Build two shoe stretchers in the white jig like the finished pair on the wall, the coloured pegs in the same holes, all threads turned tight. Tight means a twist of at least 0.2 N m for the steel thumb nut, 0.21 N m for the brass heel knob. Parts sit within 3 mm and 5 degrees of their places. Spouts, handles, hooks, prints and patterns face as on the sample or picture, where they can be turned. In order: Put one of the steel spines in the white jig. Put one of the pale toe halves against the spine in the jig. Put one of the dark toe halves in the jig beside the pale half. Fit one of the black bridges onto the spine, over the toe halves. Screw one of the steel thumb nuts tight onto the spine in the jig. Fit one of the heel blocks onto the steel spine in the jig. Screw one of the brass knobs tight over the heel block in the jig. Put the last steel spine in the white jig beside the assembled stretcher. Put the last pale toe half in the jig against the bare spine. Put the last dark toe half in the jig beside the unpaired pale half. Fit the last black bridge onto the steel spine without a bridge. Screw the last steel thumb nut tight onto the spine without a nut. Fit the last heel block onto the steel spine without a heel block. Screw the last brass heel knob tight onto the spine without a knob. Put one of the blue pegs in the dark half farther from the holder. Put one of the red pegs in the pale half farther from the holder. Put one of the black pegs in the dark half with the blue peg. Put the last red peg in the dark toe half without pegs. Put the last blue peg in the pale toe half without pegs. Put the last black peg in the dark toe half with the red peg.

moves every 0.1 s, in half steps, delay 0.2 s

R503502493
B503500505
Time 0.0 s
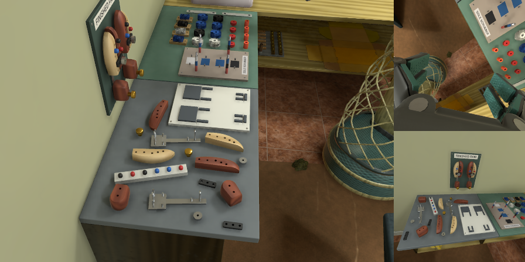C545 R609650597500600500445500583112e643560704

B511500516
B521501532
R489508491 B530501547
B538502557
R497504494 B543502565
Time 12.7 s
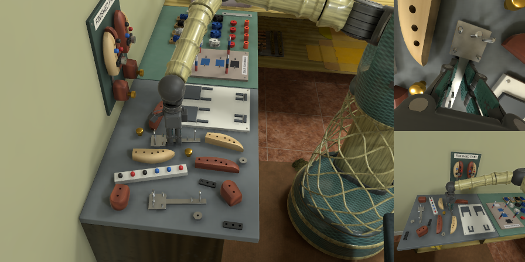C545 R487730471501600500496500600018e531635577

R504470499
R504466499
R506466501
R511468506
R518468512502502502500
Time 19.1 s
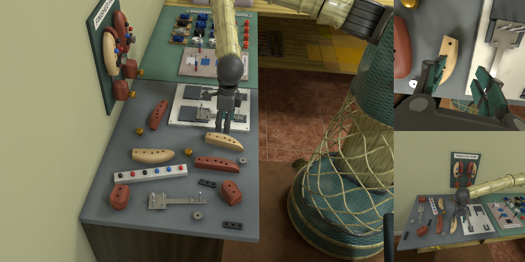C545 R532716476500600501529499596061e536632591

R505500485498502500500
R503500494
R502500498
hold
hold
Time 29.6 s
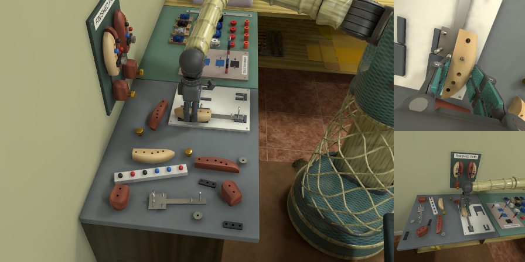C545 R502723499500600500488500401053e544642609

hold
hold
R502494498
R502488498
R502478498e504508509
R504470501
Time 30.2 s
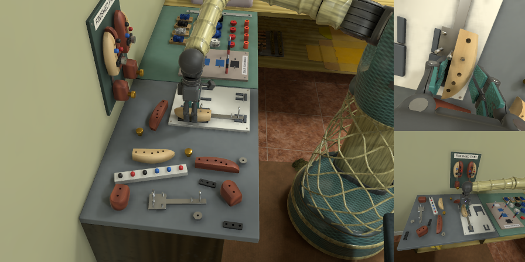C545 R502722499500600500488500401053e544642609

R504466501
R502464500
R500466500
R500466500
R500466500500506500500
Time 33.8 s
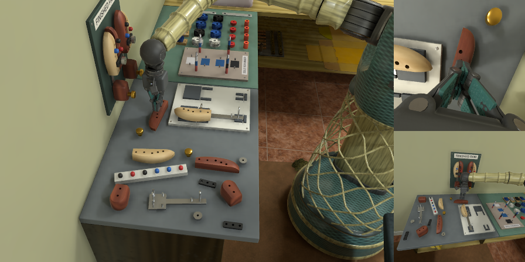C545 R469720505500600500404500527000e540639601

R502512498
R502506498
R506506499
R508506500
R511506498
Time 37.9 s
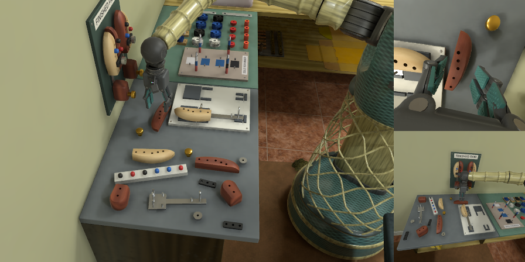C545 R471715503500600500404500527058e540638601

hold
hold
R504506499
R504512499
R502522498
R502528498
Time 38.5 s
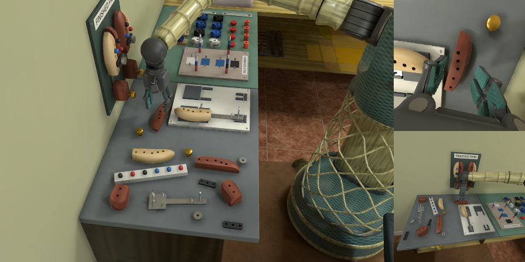C545 R471717503500600500404500527058e540638600

R502530500
R502528500
R504522501
R504516501
hold
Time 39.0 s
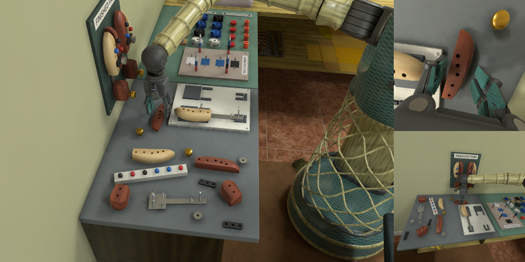C545 R470724503500600500404500527058e539639599

hold
R502498498500500502460
R502500498500500500460
R504500501500500500460
R504500501500500500490
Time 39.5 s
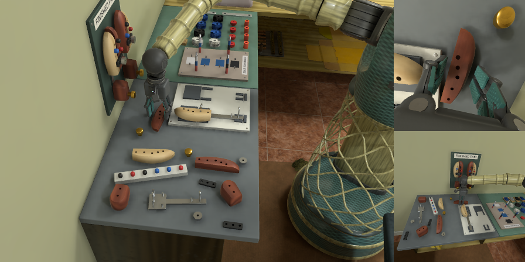C545 R471726503500600500404500527042e539639599

R502500500500500500490
R502500500500500500490
hold
hold
hold
hold
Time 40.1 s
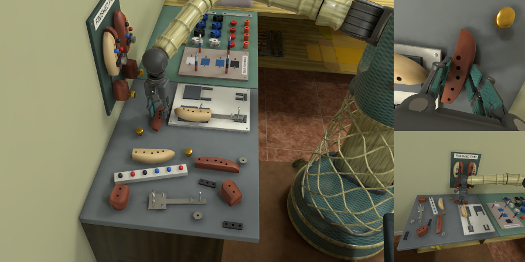C545 R471726503500600500404500527040e539639599

R502494500
R502488500
R502476500
R504466501
R508456500502504500500
R512452500502510500500
R518450503500518500500e508508520
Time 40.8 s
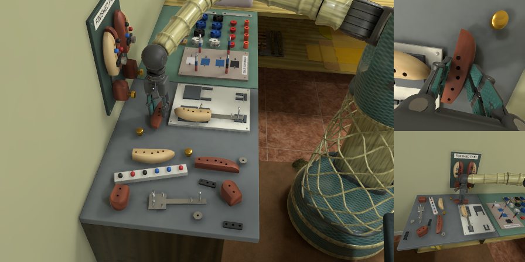C545 R471720503500600500404500527040e540638600

R526448505500528500500e511508525
R533450507500538500500
R537452507500544500500
R545462511500552498500
R553474512500562498500
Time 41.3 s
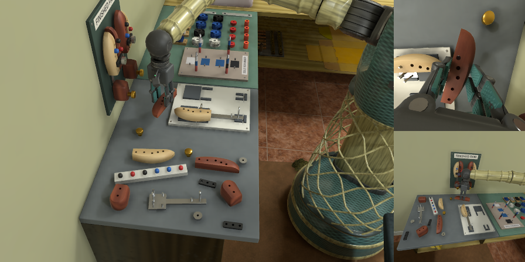C545 R477706504499600500414499551040e543639606

R558490514500570498500
R560500514500574498500
R558508514500570500500
R553510510500564500500
R547510509500554498500
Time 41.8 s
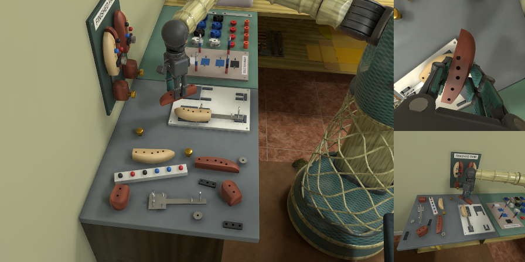C545 R491702508500600500459500591040e548644615

R541508508500546498500
R533510507500538498500
R526510505500530500500
R518508503500520500500
R510504502500510500500
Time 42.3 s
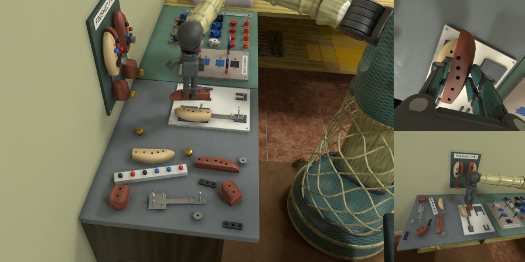C545 R502705510500600500503500600040e551648620

R506500501500504500500
hold
hold
R502502498
hold
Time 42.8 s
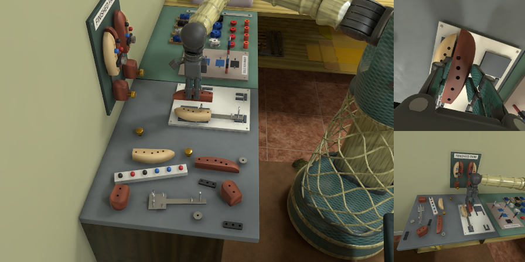C545 R503706511500600500511500599040e551648621

R500506500
R502508500
R502512500500502500500
R502512500
R502512500
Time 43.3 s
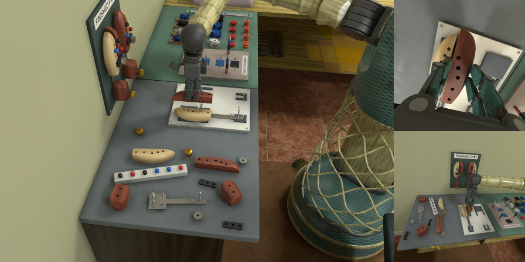C545 R503708511500600500511500599040e551648621

R502512500
R504514501
R504512499
R502510498
R502508500
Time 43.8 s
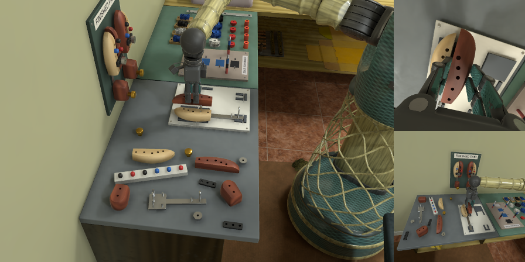C545 R503712511500600500511500599040e551649621

R502508500
hold
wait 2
R504502501
R504506501
R502508498
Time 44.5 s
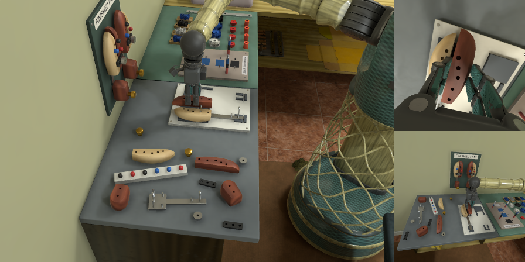C545 R503713511500600500511500599040e551649621

R502510498
R502512500
R504512503500502500500
R504510503
R502506500500504502500
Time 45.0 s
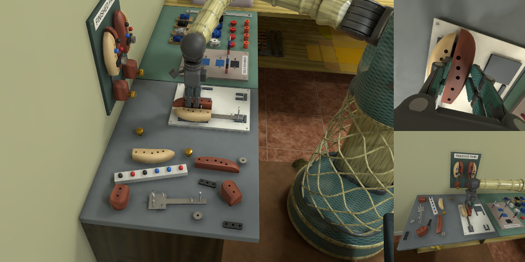C545 R503716511500600500511500599040e551649621

R502502500
R502500500502500500510
R502500498502500500504
R502500498500500500500
hold
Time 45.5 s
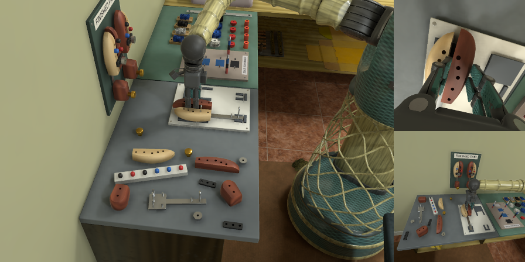C545 R503717511500600501513499599046e551649620

hold
hold
hold
hold
hold
R502500500
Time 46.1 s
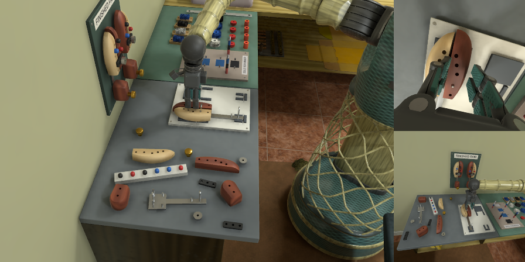C545 R503717511500600500513500599044e551649621

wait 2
R502496500
R502490500
R502482498
R502478498
R504476499
R504476499
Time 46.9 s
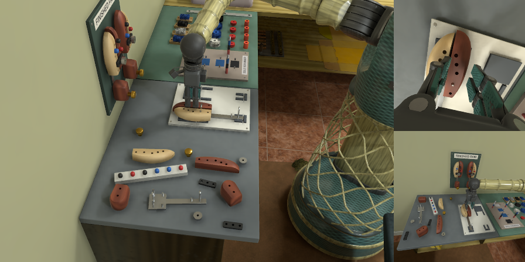C545 R503715511500600500514500599044e551649621

R503476494
R503476486500500500494
R505476473
R508478461
R510482447500502500500
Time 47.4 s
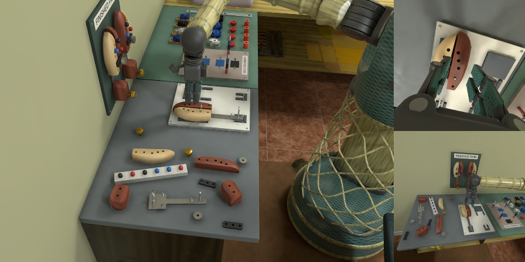C545 R503709510500600500513500599044e551648620

R513490435e472472454
R515496422500502500500
R518500410500502500500
R518500398500504502500
R518502385
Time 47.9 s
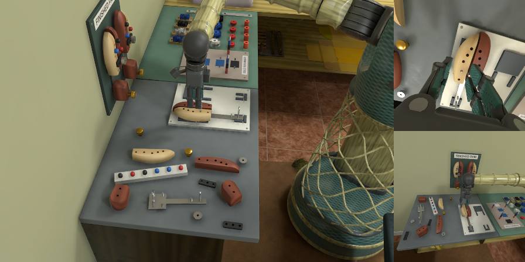C545 R506705492500600500515500599038e541636603

R520506380498502500500e464464393
R522514378498502500500e468474392
R522522380498504500500e473478387
R519524383e479484390
R516524395498502502500e485492401
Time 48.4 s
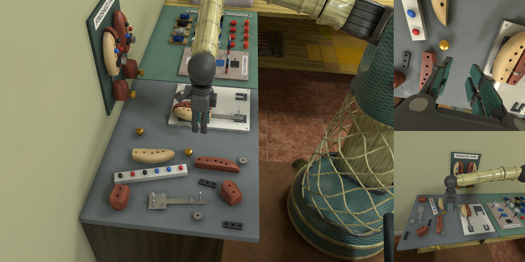C545 R511707460500600501517499598038e532625571

R516524407500502502500e489496408
R513522421e493502421
R511522433498502500500
R508522447
R508520459498502502500
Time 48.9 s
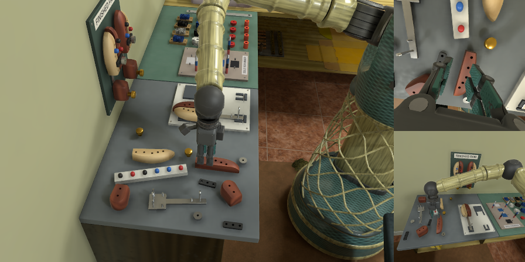C545 R515713435500600502519498598038e529623549

R507512473
R505506485
hold
hold
hold
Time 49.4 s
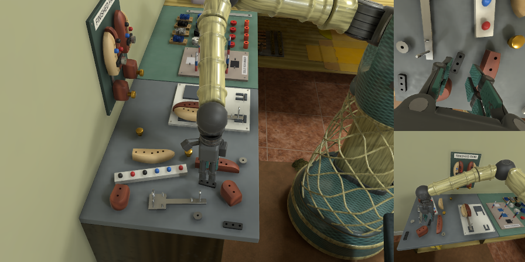C545 R516718425500600501521499598038e529624539

hold
R500504498500504500500
R501510496500508500500
R501518496500510500500
R498526498500510500500e496518497
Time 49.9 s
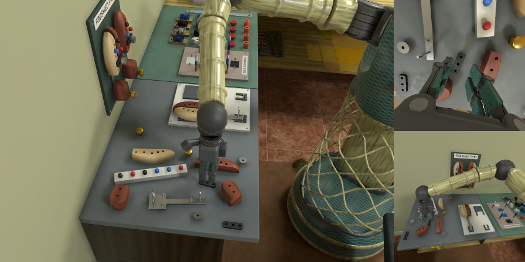C545 R516718425500600500522500598038e529624538

R500530500500508500500
R502534500
R502532500
R502528500
R502520498
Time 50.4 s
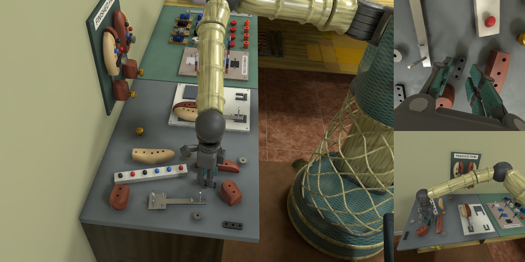C545 R516726424501600500529499596038e528628536

R502512498
R502506500
hold
R504500501500500502462
hold
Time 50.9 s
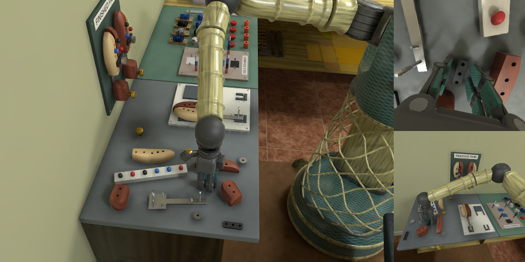C545 R516730424500600500529500596038e528629535

R502500500500500500500
hold
hold
hold
R502494500
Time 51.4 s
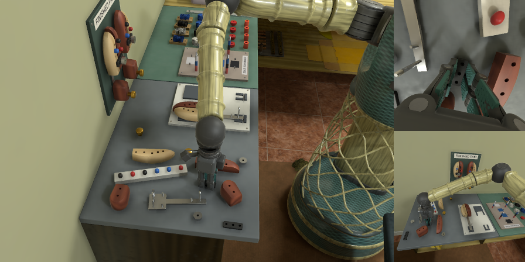C545 R516730424500600500529500596020e528629535

R502488500e500500512
R503476505500498500500e499498514
R502464511500494500500e501490527
R502452523500486500500e501486537
R501448537500476500500
R500448553500466500500
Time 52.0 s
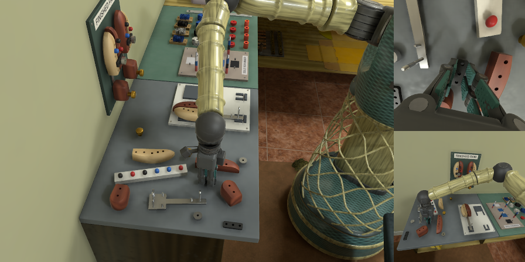C545 R515724426500600500525500597020e528627540

R499448569500458500500
R498450585500448500500e507500597
R495452599502438498500e511510610
R494462613502428498500e517518622
R494474623502420500500e524526629
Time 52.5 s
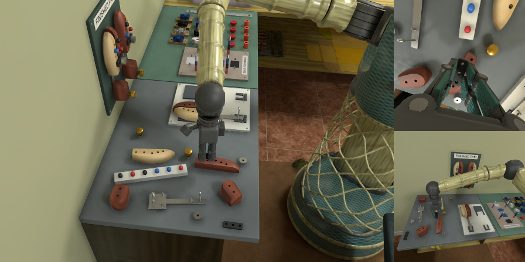C545 R515710444500600499486501599020e530625563

R497488632502418500500e531538634
R497496632502418500500e537546632
R496502624502422498500e541552622
R496504611502428500500
R496504595502438500500
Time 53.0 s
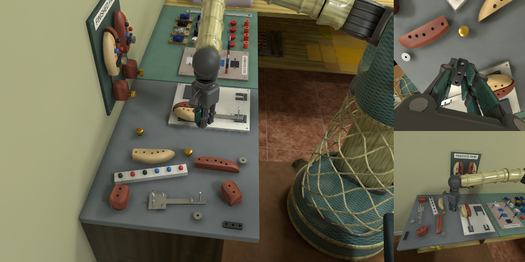C545 R512704478500600499423500564020e539635598

R498504581502448500500
R500504563502460500500
R501502547500468500500
R500502533502478500500
R500502520502488500500
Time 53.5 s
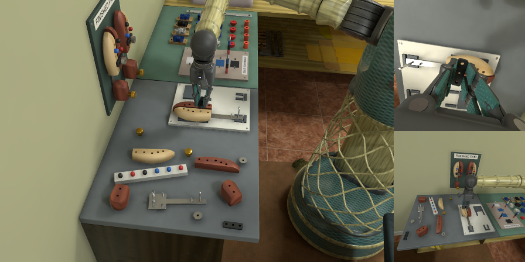C545 R511705500500600499402500519020e548645616

R502500509500494500500
hold
R502500500
hold
hold
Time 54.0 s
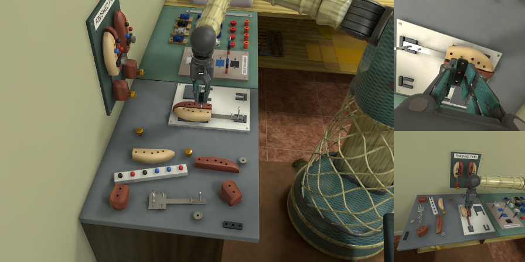C545 R511705504500600500401500511020e549646618

R502502498
R503504496
R503506496
R502510498
R502514500
R502516500
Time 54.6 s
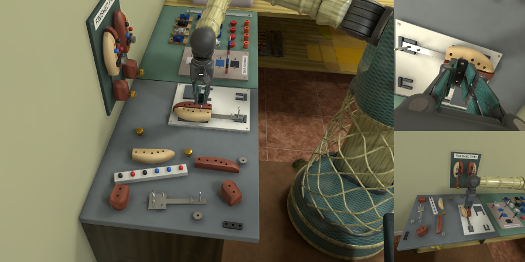C545 R511707504500600500401500511020e549646618

R502518500
R502518500
R502518498
R502516498
R502514500
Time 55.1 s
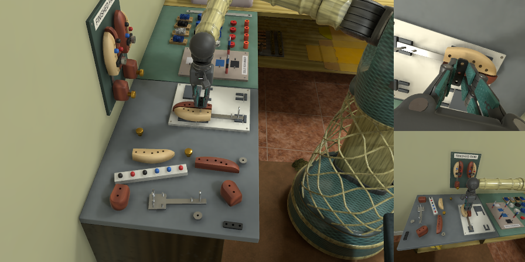C545 R511712504500600500401500511020e549647617

R504510501
R504508501
hold
R502502498
hold
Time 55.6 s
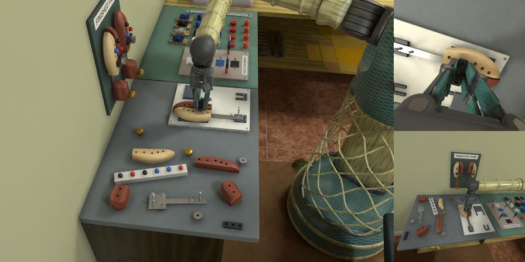C545 R511714504500600500401500511020e549647617

hold
R502500500
hold
R502504500
R502506500
R502508500
R502510498
R502510498
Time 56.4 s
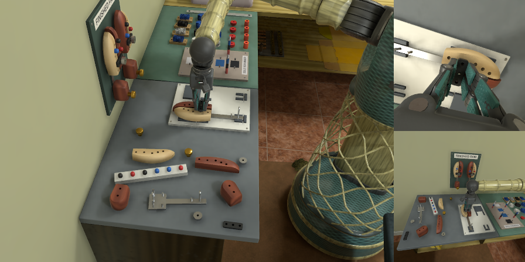C545 R511715504500600500401500511020e549647617

R502508500
R502506500
R502502500502500500511
hold
hold
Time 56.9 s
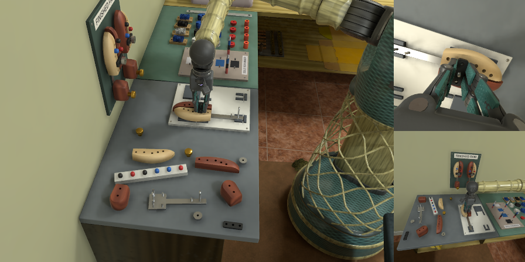C545 R511717504500600500401500511020e549647617

hold
hold
hold
R502496500
R502490500
R504482499
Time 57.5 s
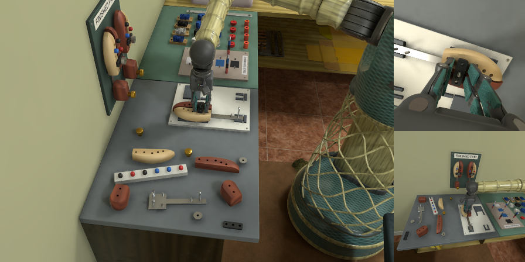C545 R511717504500600500401500511031e549647617

R504478499
R505474497500496500500
R507474493500492500513
R511474486500486500500
R514476478500478500500
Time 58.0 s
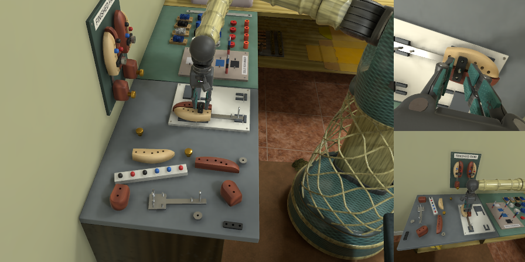C545 R511712504500600500400500509031e549646617

R520476471500468500500
R525478464500458500500
R531484455500450500500
R534492450500442500500
R538496440500434500500
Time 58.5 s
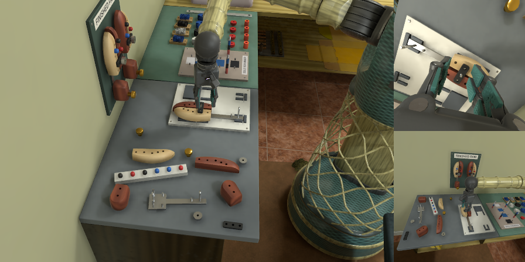C545 R516706496500600500402500480044e545641611

R543498435498426500500e478480455
R546500432498422500500e477484451
R546504432500420500500
R546508432500418500500
R546514430498420500500
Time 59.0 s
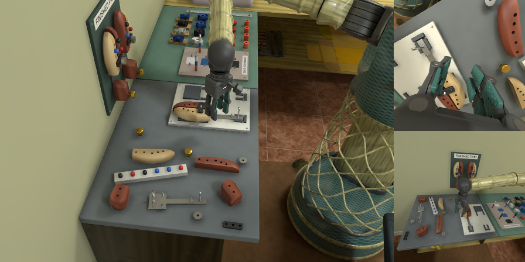C545 R525705481500600500431500428044e539635599

R548520432498422498500e480490437
R546524434498422498500
R541526439498428500500
R537524446498438500500
R533524456498446500500
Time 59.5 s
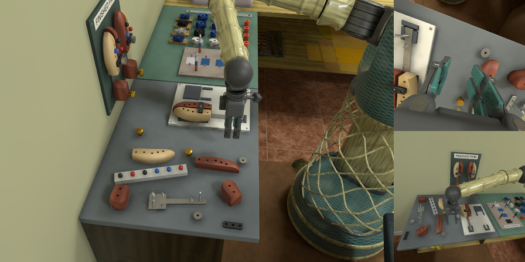C545 R539710460500600500507500400044e532628575

R528524463498454500500e492506466
R522524470500464500500e493508474
R517522477500472500500e494508478
R511512484498482500500
R510506492498490500500
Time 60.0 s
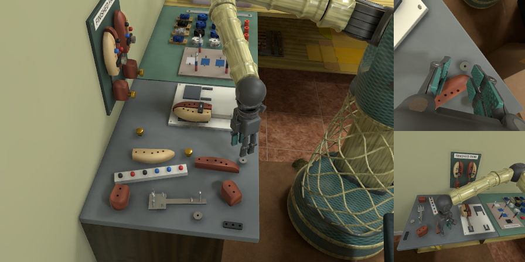C545 R546716450500600500546500411044e530628564

R505502497500494502500
R502500498
hold
hold
R504504501
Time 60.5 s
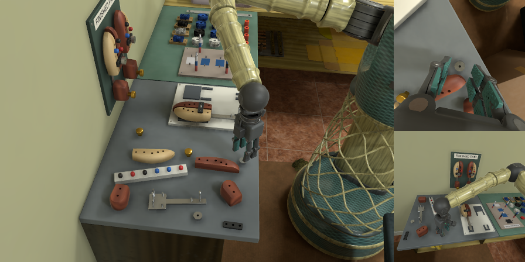C545 R547718447500600500556500417044e529628561

R502510498
R503518496
R502524498
R502528500
R502530500
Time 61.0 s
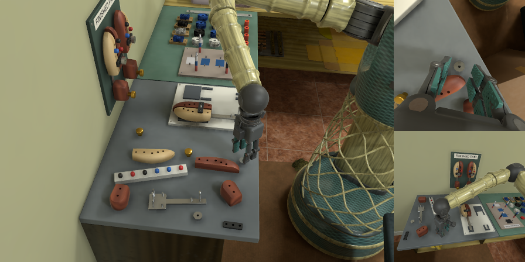C545 R547720447500600500555500417044e529629560

R502528498
R502526498
R502520500
R502512500e500512512
R502504500
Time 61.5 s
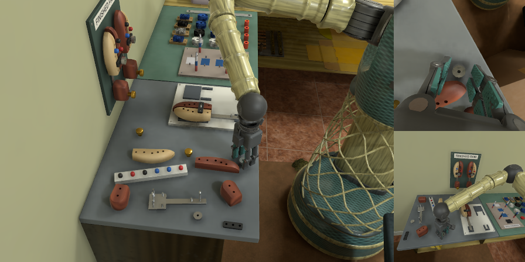C545 R547727447500600500555500417044e528631558

hold
R502500500
R504502501500500500460
R504500501500500500460
R502500500500500500460
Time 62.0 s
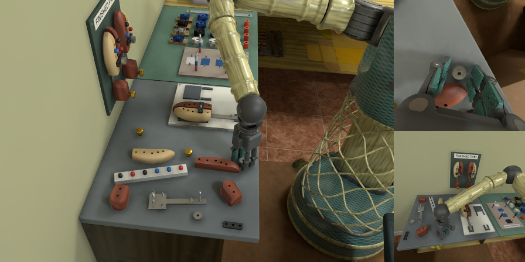C545 R547729447500600500555500417044e528632558

R502500500500500500472
hold
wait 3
R502496498
R502488498
R502478500
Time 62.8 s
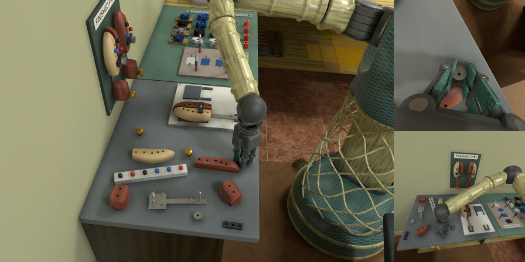C545 R547729447500600500555500417022e528632558

R502468500
R502456502
R501450504
R496448511e506490534
R488448520500496500500e506498540
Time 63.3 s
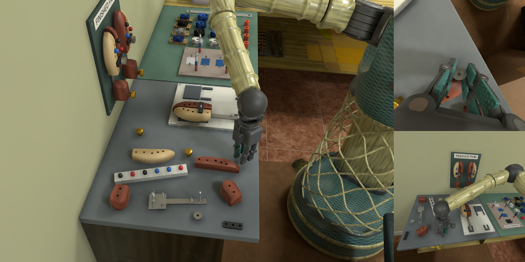C545 R547720447500600500555500417022e529628561

R481450533500494500500
R475452544500494500500
R466456557500492500500
R461466566500490500500
R452478578502488500500e523530592
